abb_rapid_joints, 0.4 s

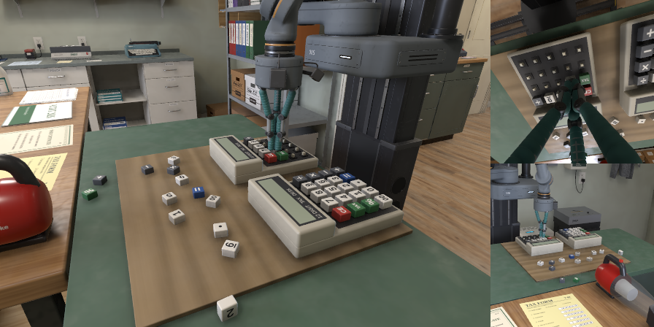R joints 70 -119 46 119 -5 18 16, 332 102 65, 1 1 -100, -49 87 0, 2. Torso joints 881. Camera 663 676 328, -37 -83 -43, -91 41 0
MoveAbsJ [69.5,-118.7,45.5,118.5,-5.3,17.6,16.4], vmax, fine, tool0;
g_MoveTo 2.0;
Set_torso [880.5];

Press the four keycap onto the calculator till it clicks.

MoveAbsJ [68.7,-117.6,43.7,119.1,-4.5,19.5,14.0], vmax, fine, tool0;
g_MoveTo 33.0;
Set_torso [879.5];
